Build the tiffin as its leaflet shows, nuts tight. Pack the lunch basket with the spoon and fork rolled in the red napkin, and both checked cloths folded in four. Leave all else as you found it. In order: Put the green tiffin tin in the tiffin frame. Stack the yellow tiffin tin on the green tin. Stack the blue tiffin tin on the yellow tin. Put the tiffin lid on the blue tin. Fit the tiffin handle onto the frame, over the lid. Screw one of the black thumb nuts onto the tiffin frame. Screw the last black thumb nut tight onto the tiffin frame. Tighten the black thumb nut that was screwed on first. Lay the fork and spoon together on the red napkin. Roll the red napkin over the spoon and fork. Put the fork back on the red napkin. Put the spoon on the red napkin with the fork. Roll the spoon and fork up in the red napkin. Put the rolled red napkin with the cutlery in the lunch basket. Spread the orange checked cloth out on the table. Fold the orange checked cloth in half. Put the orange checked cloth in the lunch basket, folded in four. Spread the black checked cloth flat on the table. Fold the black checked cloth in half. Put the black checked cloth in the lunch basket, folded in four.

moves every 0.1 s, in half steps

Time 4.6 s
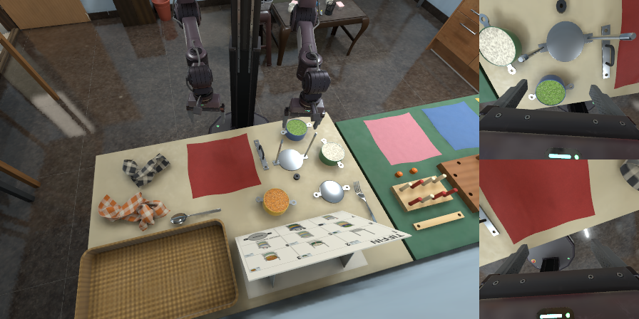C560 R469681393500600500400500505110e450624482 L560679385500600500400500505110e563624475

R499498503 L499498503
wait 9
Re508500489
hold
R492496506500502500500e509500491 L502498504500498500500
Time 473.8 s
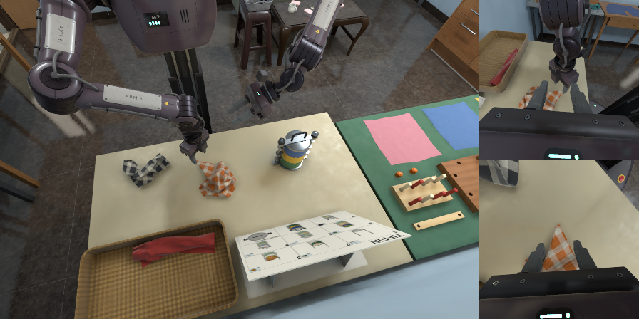C560 R460700363500600500554500584050e399594345 L493646368417550477473500596040e576574449

R500514500500500500496
R500530500500502500500
R498536501
R497536499499504498500
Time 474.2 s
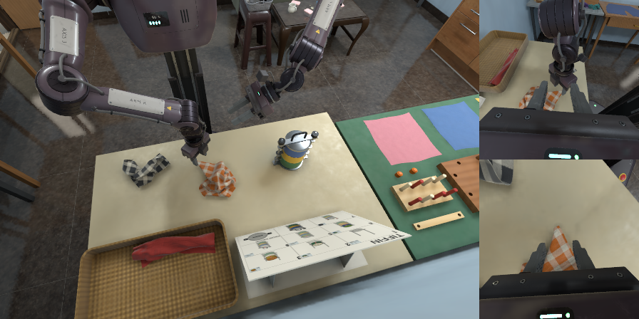C560 R461705363500600500555500584046e400597346 L493646368417550477473500596040e576574449

R497536499
R500534500500502500500
R500524500
R498514501
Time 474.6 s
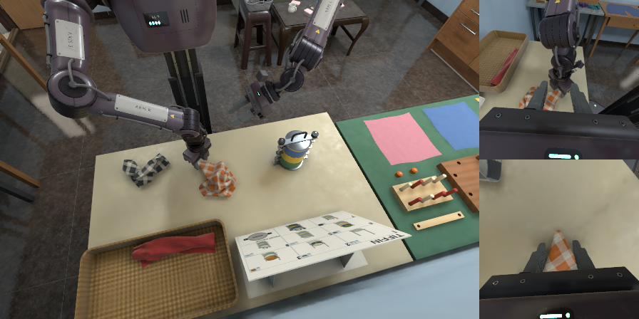C560 R461713362500600500556500583046e401601347 L493646368417550477473500596040e576574449

R496510502
R496508502
R498504501
hold
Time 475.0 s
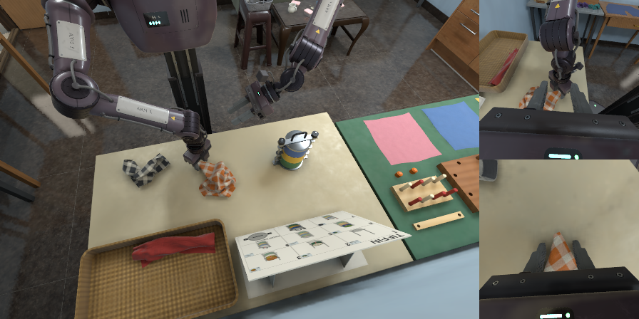C560 R460715362500600500556500583046e401602348 L493646368417550477473500596040e576574449

hold
R498500501499502498492
R498500501499502498484
R498498501500500500500
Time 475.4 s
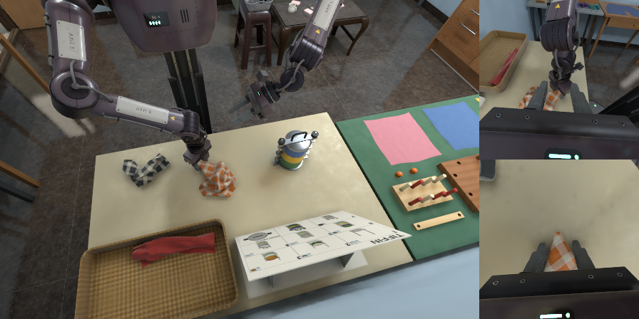C560 R461715362500600500557500582046e401602348 L493646368417550477473500596040e576574449

hold
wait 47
R496500502500500500490
R496500502500500500490
R498498501500500500490
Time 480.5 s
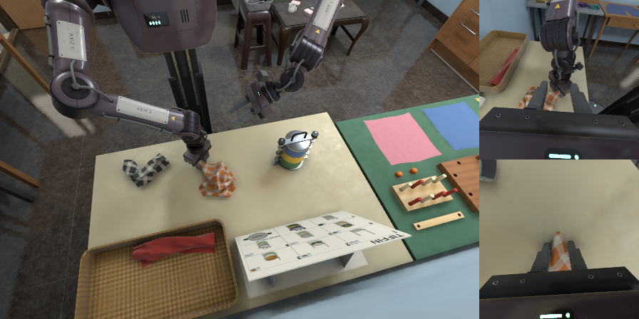C560 R461715362500600500557500582030e401602348 L493646368417550477473500596040e576574449

R499498503
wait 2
R498500501500500500490
R498500501500500500490
R498498501500500500490
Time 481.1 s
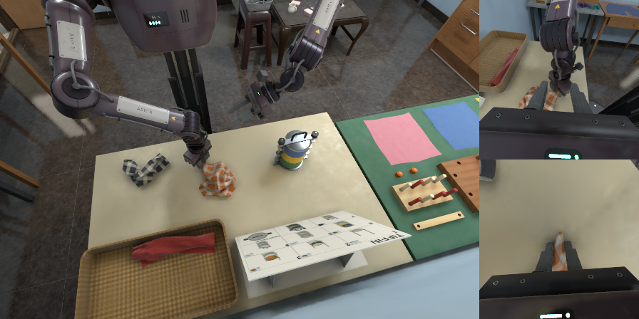C560 R461715362500600500557500582020e402602348 L493646368417550477473500596040e576574449

hold
R498498501499500498503
hold
hold
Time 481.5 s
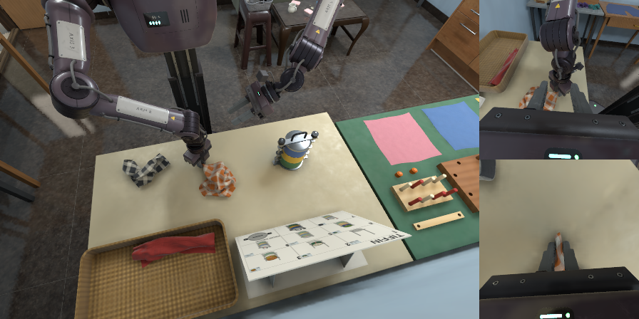C560 R461715362500600500557500582013e401602348 L493646368417550477473500596040e576574449

hold
R496500502500500500493
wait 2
R498498501
hold
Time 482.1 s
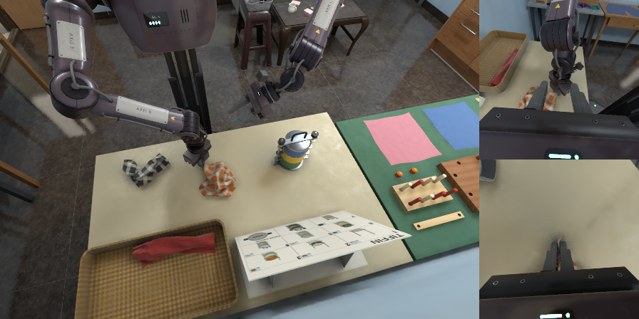C560 R461715362500600500557500582004e401602348 L493646368417550477473500596040e576574449

R498498501500500500504
R498500501500500500495
hold
hold
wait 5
